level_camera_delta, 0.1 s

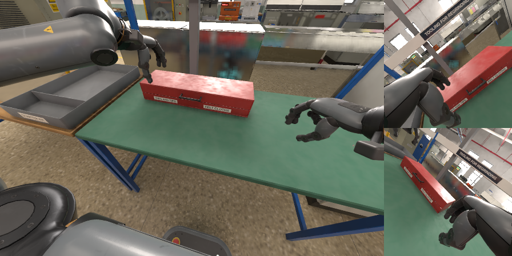R 291 254 246, -3 95 31, -12 -31 94, 34, tips 17 22 123, 26 72 124, 6 72 124, -13 40 67. L -125 178 450, 10 97 23, -33 25 -91, 70, tips 16 -3 123, 27 -90 125, 6 -90 124, -13 -40 67. Base. Head 14 46. Camera 423, 0 72 70, 100 0 0

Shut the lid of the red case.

R500500500500500500499t500500500i500500500m500500500r500500499 L499498500499500500499t500500500i500500500m500500500r500500500 B500500500
